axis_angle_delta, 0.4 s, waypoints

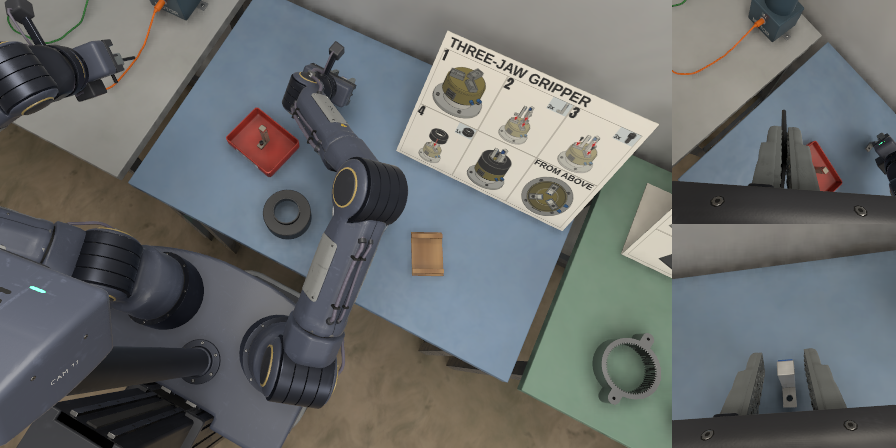R 675 28 946, 71 -4 -71, -5 -100 0, 34. L 362 303 1235, 61 21 -77, 60 -76 27, 4. Base. Camera 120 -241 1915, 23 12 -96, 46 -89 0

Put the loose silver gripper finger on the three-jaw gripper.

right position: 0.1 -0.1 -0.4; rotation: -0.11 0.05 0.99 0.5; gripper: 0.0
left position: 0.0 0.0 0.0; gripper: 0.0
base: 0.0 0.0 0.0
